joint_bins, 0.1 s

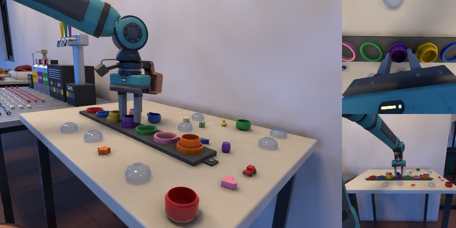R joints 37 -10 121 0 69 -37, 440 -283 38, 0 0 -100, 0 100 0, 42. Camera 0 -680 191, 84 50 -23, 52 -86 4

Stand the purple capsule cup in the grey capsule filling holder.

128 128 128 128 128 128 143
